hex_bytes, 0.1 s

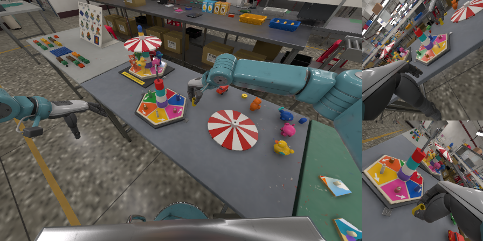R 60 389 418, 0 100 0, -51 0 86, 11, tips 15 34 125, 21 60 126, 3 59 125. L -342 374 270, 0 100 0, -47 0 -88, 96, tips 15 12 123, 21 -106 124, 4 -106 125. Base. Camera 485, 0 79 61, 100 0 0

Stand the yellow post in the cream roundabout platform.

91781A7BE800800800FFF800800800800800800800800800800800800800800800000800800800800800800800800800800800800
